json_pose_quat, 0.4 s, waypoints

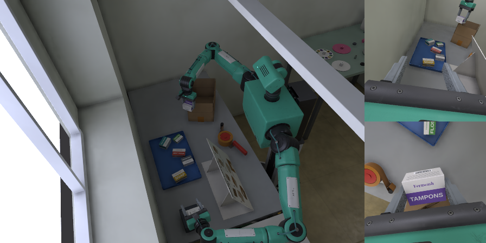R 457 -344 277, 0 -1 -100, 75 -67 0, 69. L 598 385 331, 21 -94 -26, -98 -21 -1, 70. Base. Camera 641 981 1635, -6 -66 -75, -98 19 -8
{"right": {"position": [0.457, -0.344, 0.277], "rotation": [0.003, 0.913, 0.408, -0.002], "gripper": 0.069}, "left": {"position": [0.598, 0.385, 0.331], "rotation": [0.379, 0.617, -0.500, 0.476], "gripper": 0.070}, "base": [0.000, 0.000, 0.000]}

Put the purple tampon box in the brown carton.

{"right": {"position": [0.370, -0.475, 0.272], "rotation": [-0.001, 0.851, 0.525, -0.003], "gripper": 0.066}, "left": {"position": [0.598, 0.384, 0.331]}}
